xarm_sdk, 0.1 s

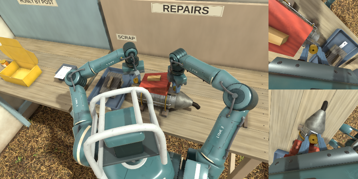R 454 -68 173, 0 1 -100, -80 -60 -1, 28. L 461 157 172, 0 0 -100, -36 93 0, 28. Base. Camera -171 -165 921, 57 31 -76, 33 -93 -13
right.set_servo_cartesian([453.7, -67.8, 173.4, -179.5, 0.4, -52.9])
right.set_gripper_position(216)
left.set_servo_cartesian([461.5, 156.5, 172.4, -179.9, -0.3, -158.6])
left.set_gripper_position(216)
base.move(0.0, 0.0, 0.0)

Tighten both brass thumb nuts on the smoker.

right.set_servo_cartesian([452.9, -68.1, 171.5, -180.5, 0.6, -83.4])
right.set_gripper_position(155)
left.set_servo_cartesian([461.4, 156.7, 172.5, -179.5, -0.2, -189.6])
left.set_gripper_position(155)
base.move(-0.1, 0.0, 0.0)
